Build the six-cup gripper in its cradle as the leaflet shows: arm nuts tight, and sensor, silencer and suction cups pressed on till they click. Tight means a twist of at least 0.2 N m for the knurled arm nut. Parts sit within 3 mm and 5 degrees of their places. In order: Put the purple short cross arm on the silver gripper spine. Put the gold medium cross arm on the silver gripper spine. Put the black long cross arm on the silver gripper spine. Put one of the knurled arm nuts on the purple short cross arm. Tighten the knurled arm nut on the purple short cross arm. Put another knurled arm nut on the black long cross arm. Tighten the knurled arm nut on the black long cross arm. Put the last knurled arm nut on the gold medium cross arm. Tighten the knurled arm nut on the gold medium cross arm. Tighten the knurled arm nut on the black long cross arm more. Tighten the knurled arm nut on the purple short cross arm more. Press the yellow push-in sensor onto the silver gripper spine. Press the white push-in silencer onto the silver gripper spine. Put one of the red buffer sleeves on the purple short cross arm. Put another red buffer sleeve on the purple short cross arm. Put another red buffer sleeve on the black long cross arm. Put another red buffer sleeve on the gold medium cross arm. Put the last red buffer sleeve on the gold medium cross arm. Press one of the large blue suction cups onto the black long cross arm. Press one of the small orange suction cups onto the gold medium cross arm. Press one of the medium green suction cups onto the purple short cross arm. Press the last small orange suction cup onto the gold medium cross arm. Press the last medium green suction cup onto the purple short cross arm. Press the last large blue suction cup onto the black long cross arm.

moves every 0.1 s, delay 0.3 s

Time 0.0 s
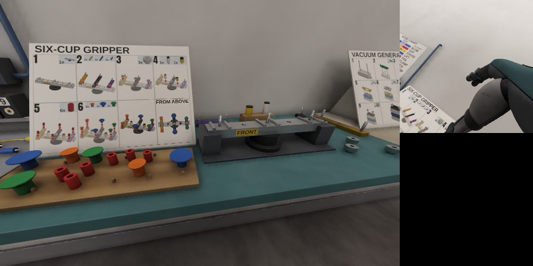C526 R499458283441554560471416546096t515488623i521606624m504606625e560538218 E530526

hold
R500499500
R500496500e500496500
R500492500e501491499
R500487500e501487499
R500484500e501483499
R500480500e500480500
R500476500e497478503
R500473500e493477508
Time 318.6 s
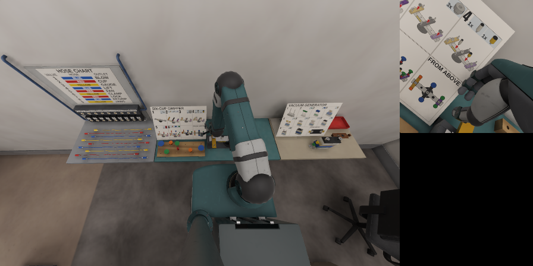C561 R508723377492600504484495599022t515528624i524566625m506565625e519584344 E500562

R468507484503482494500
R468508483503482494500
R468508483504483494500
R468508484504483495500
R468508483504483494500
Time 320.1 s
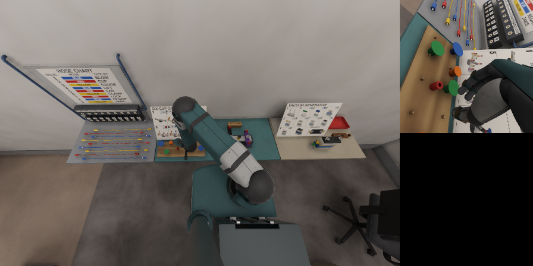C561 R459736352511594531408498539022t515528624i524566625m506565625e481598326 E500562

R495501497501498500500
hold
hold
R500500499
hold
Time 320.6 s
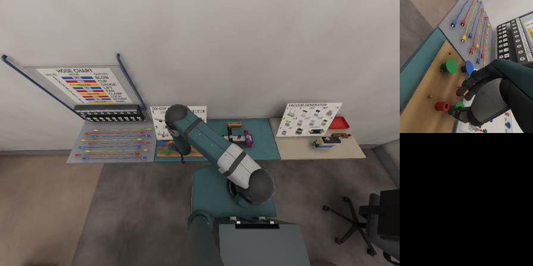C561 R451738348510592537403500525022t515528624i524566625m506565625e477600323 E500562

R501507502500501500500
R502519506499502500500
R502527508499502500500
R502527508500501500500
R502519505501501500500
R501508502
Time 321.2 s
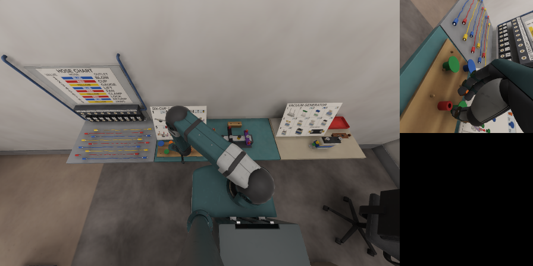C561 R452744349511593536404500527022t515528624i524566625m506565625e477607324 E500562

hold
R500500500
hold
Rt500505500i500495500m500496500
hold
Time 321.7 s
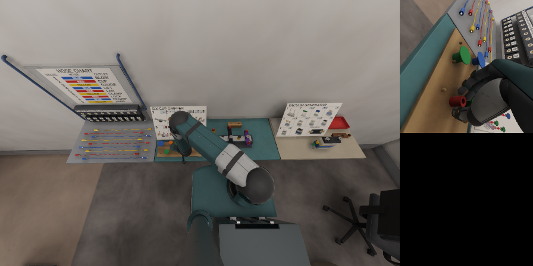C561 R452751351511592537404500528022t515528624i524566625m506565625e478612325 E500562

Rt500505500i500495500m500496500
Rt500501500i500499500m500501500
Rt500501500m500501500
Rt500502499i500499499m500499500
Rm500499500
hold
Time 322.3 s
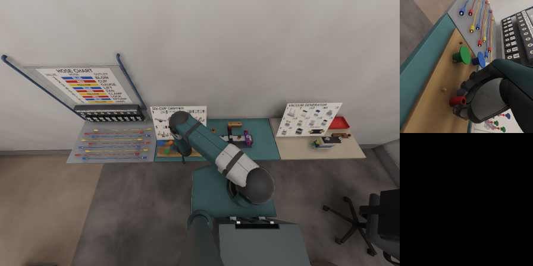C561 R452751351511592537404500528015t515532625i524561625m506563625e478612325 E500562

R502493500i499499500
R506480500500501500500
R516472500500503500500
R531472500500505500500i500498500
R543474501500508500500
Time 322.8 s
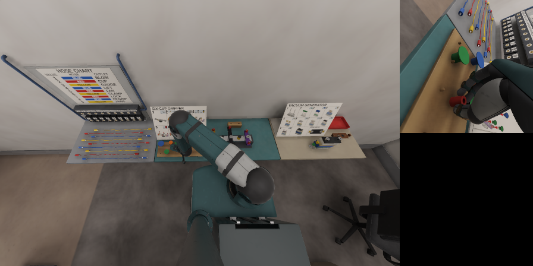C561 R453747351511592537404500529013t515533624i524562625m506562625e479608325 E500562

R548477501500509500500
R550479501500510500500
R551480501500510499500
R551480502500511499500
R551481502500512500500
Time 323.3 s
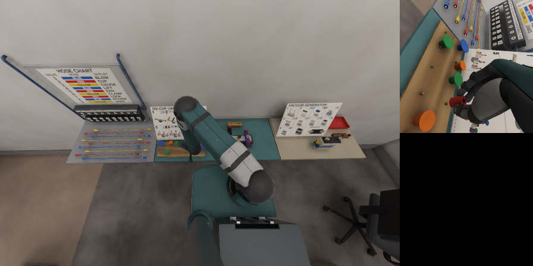C561 R474733351515592535409499542013t515533624i524561626m506562625e488595332 E500562

R552482501500513500500
R552483501500513499500
R553484502500514499500
R553486502500515500500
R549491501500515500500
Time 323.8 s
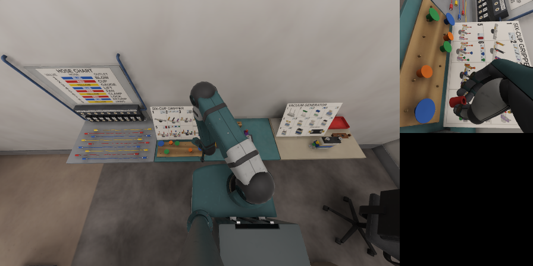C561 R501723350523592530421500561013t515533624i524561626m506562625e505587340 E500562

R542498501500513499500
R530501501500509499500
R514501501
hold
hold
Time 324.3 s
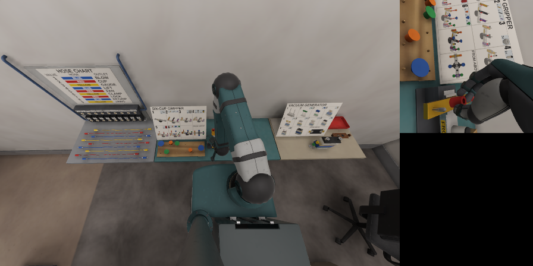C561 R524719350529593524438500578013t515533624i524561626m506562625e523585346 E500562

hold
hold
R501500501
hold
hold
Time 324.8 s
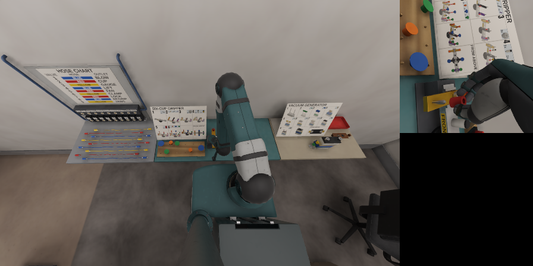C561 R525719351530592524438500578013t515533624i524561626m506562625e524585346 E500562

hold
R500507499
R499514499
R499518499
R499519500
R500521500
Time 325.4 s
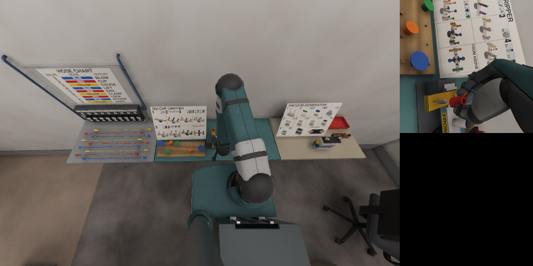C561 R525722351530592524438500578013t515533624i524561626m506562625e524588347 E500562

R500520500
R500513500
hold
hold
hold
